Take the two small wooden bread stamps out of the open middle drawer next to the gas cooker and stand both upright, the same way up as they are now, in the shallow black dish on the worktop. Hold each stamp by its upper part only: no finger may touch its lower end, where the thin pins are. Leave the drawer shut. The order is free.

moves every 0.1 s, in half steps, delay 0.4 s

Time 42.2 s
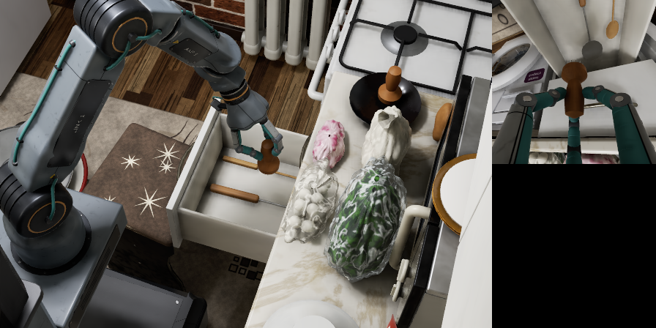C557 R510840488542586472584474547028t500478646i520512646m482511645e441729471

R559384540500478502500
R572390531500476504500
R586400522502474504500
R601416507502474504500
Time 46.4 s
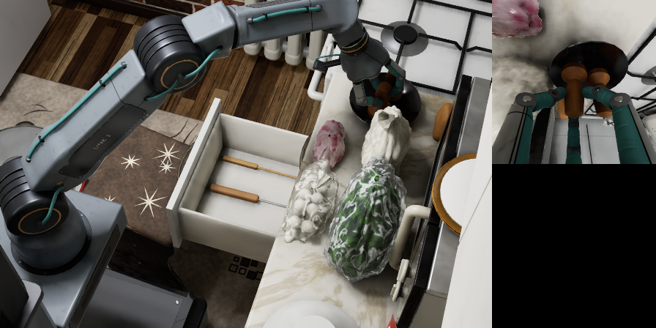C557 R567808495546588493556477579028t500478646i520511646m482510646e466747467

R498510498t501510496i491491495
R498500498
hold
hold
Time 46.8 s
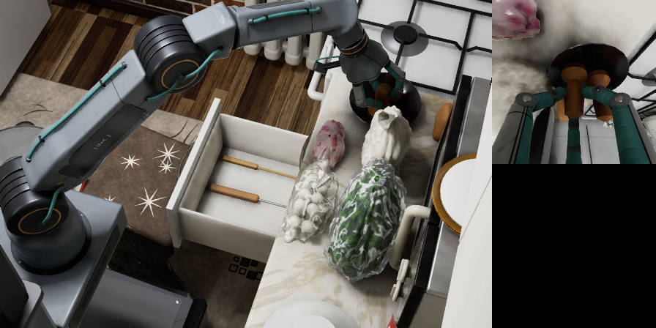C557 R567808495547588493556477579027t500478646i519511645m482510645e466747467

hold
hold
hold
Rt500505498i495494498m503498499
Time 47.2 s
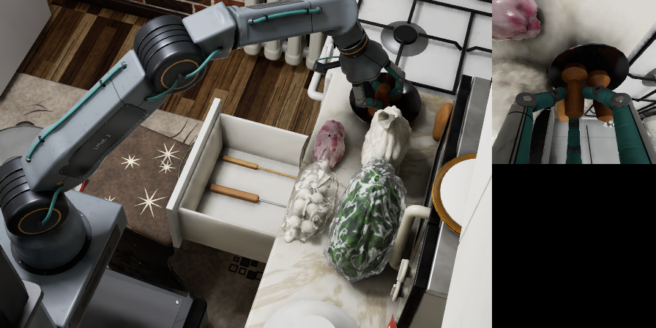C557 R567808495546588493556477579027t500479646i519512645m481510645e466747467

Rt500501500i499499500m501500500
Rt500498500i502501500m498501500
Rt500496500i503502500m496502500
Rt500493500i506503500m494504500
Rt500493500i506503500m494504500
Ri504502501m495503501
hold
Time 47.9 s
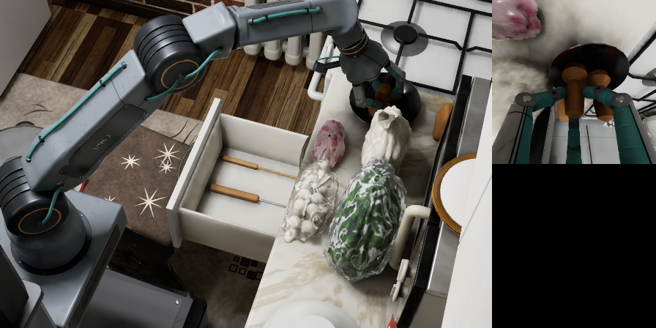C557 R567808495546588493556477579032t500476646i521513646m480511646e466747467

R494494500t500499501
R486476501500500498500
R470458504500500494500
R447448510497502488500
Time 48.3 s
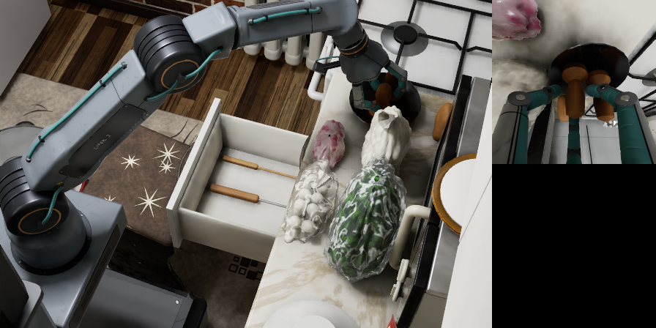C557 R567808495546588493556477579045t500469646i527516647m474515647e466747467

R427454513497502482500
R413476516494504478500
R421496514497502480500
R447504510
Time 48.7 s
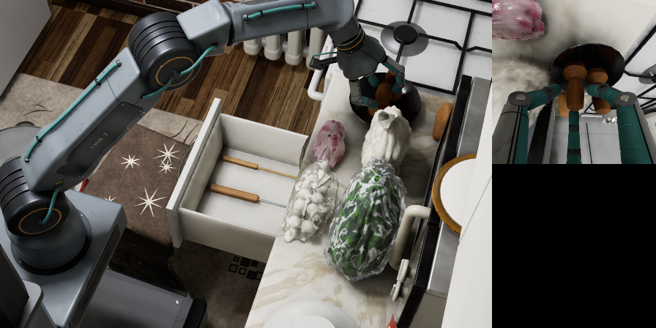C557 R563803495549587493556476579046t500469647i527516647m473515647e462742466

R474504504500500494500
hold
hold
R500502500
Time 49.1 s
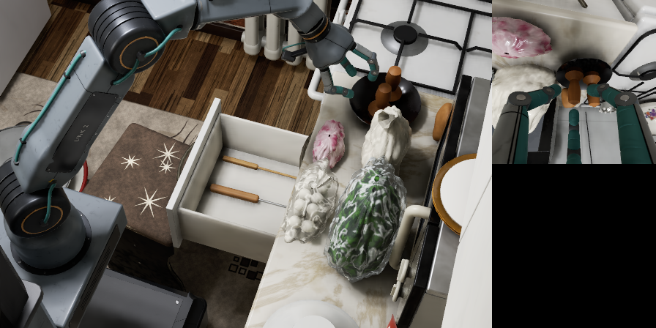C557 R551800498558581490554471579046t500469647i527516647m473515647e449731465

hold
hold
R502502498
hold
R502502498
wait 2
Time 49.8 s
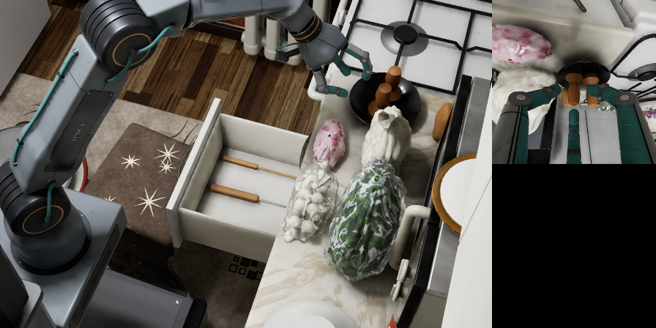C557 R550800498559580490554471579046t500469647i527516647m473515647e448731465

R470514506497502492500t500512500i490494500m509495500
R441526512495504484500t500513500i489493500m511494500
R405542519494504478500t500513500i489493500m511494500
R389552522494504478500i495496499m505497499
R381562522495504480500t500504500i496497500m505497500
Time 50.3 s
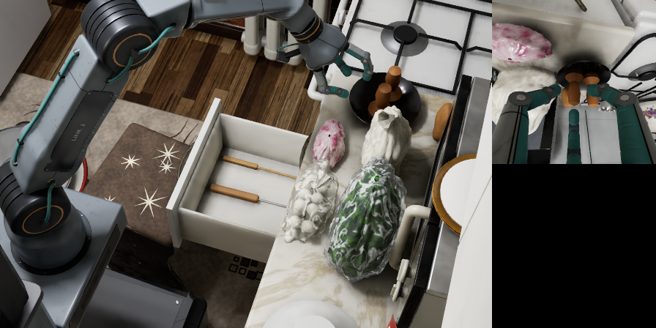C557 R550800498559580490554471579046t500469647i527516647m473515647e448730465

R381566522497506482500t500504498i495497498m505497498
R383570520497506484500t500501500i498499500m503498500
R387572520499504488500i499500500
R389576520499504492500
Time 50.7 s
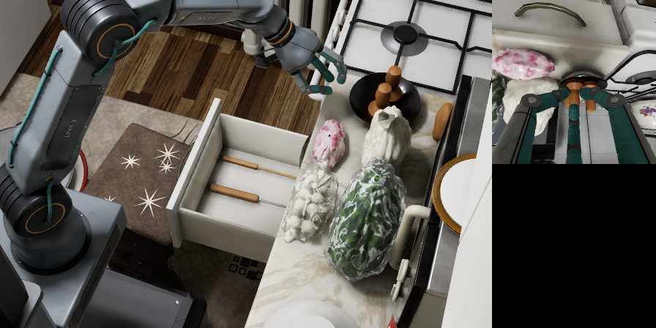C557 R536806501567573486552467579019t500483647i516509647m484509647e437725467

R391580520500504494500
R391582518500506496500
R393584517
R395586515500506500500
